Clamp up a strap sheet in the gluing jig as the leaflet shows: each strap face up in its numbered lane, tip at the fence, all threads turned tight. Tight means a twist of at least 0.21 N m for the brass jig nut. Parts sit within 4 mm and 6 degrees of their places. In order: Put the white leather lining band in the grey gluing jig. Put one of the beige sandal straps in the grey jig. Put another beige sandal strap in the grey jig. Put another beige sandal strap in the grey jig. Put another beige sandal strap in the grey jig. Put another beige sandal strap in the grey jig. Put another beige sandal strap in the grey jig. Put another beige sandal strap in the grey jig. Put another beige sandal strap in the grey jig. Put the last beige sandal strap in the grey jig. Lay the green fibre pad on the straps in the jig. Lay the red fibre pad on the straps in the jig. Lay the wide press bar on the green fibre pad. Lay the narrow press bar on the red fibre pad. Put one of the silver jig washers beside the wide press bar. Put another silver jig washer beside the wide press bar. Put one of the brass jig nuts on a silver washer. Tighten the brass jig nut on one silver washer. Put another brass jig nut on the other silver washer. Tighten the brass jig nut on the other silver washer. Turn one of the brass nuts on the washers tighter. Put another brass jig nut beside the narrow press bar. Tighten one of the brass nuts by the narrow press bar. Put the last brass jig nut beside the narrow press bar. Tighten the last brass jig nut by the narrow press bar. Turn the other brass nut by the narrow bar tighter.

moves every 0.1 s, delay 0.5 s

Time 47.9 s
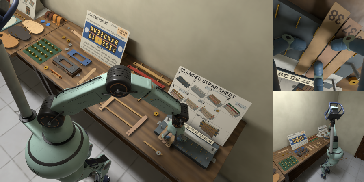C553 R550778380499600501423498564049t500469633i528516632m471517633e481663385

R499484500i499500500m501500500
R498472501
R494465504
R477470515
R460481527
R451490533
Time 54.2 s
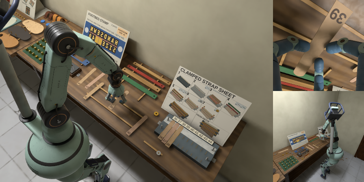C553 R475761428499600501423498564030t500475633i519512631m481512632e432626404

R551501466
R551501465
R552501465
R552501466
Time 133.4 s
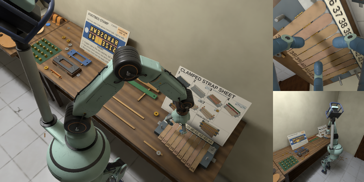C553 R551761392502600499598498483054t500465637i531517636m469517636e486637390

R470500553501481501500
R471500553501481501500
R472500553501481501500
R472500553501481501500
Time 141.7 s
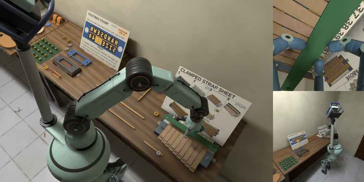C553 R573765383503600506564494576040t500468634i522514632m478514632e501650382

R500508500
R500507500
hold
hold
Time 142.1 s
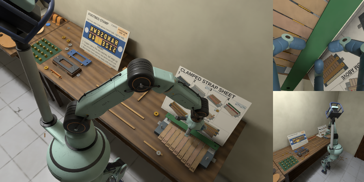C553 R575767385505600508564491576040t500468634i522514632m478514632e503651382

R500500500
hold
hold
R501501499
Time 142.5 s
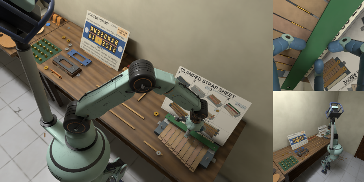C553 R575770385505600508564491576040t500468633i522514632m478514632e504652382

hold
R501501500
hold
R500500501
R499500502
R499500501
R499500500
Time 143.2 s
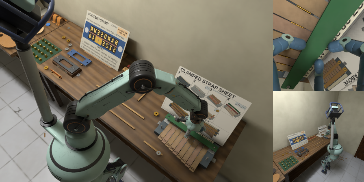C553 R575770384505600508564491576040t500468633i522514632m478514632e504653382

R499500499
R500500498
R501500499
R502500500
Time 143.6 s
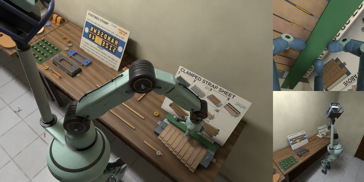C553 R575770385505600508564490576040t500467634i521513632m478513632e504653382

hold
R500500501
hold
hold
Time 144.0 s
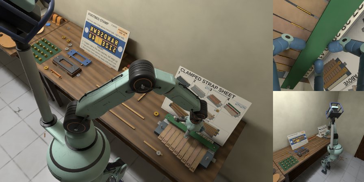C553 R575770384505600508564490576040t500468634i521514632m478514632e504652382

hold
R500500499
R501500499
hold
R501501501
hold
R501500502
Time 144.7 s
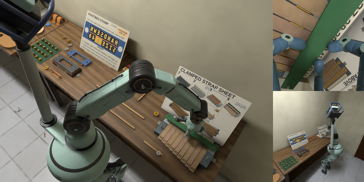C553 R575770384505600508564490576040t500468634i521513632m478514632e504653382

R500500502
R499500502i500499499m501499499
hold
R498500501
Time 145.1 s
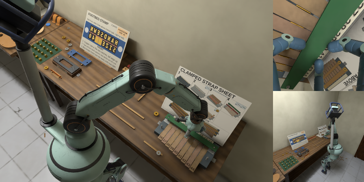C553 R575771384505600508564491576039t500467634i521513632m478513632e504653382

R498500500
R499500499
R499500498
R500500498
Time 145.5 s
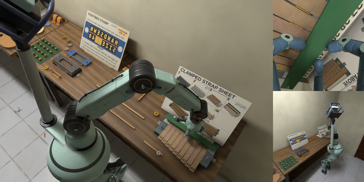C553 R575771385505600508564490576039t500467634i521513632m479513632e504653382

R501500498
hold
R502500500
hold
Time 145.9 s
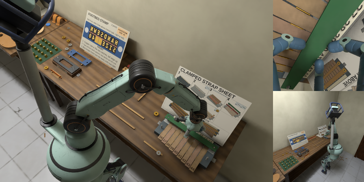C553 R574771385505600508564490576039t500467634i522514632m479514632e504652382

R501500501
R500500501
R499500501
hold
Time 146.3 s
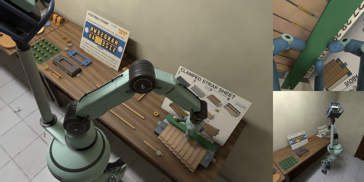C553 R575771384505600508564491576039t500468634i522514632m479514632e504653382

hold
hold
R500505500
R500510500
R500512500
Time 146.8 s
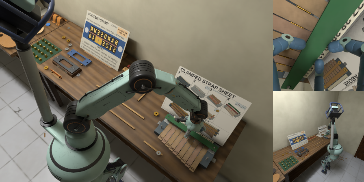C553 R575771384505600508564490576039t500468634i522514632m479514632e504653382

R500511500
R500508500
R500505500
R500503500
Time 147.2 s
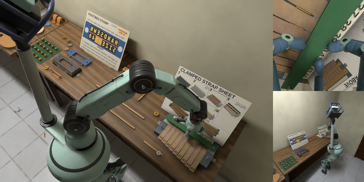C553 R575773384505600508564490576039t500468634i522514632m479514632e505654382

hold
hold
Rt500501500i500499500m500499500
R500500500t500499500i500499500m501500500
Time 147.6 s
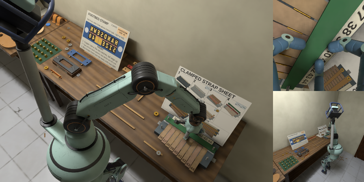C553 R575776384505600508564490576039t500468634i522514632m479514632e506656382

Rt500498503i502501500m498501500
Rt500495506i504502500m496502500
Ri505503500m495503500
Rt500495505
Rt500495503i502501500m498501500
Rt500492503
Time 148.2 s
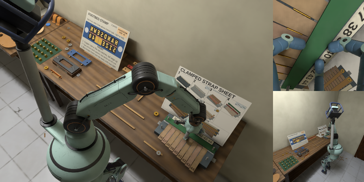C553 R575777384505600508564491576040t500467634i522514632m479514632e506656382

R500503500t500494501
Rt500493500
Rt500496499
Rt500495500
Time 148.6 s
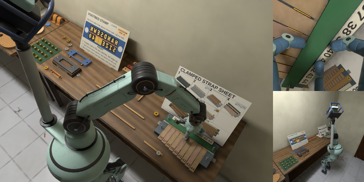C553 R575776384505600508564491576047t500467637i526516632m474517632e506655382

Rt500496500
hold
Rt500498500
hold
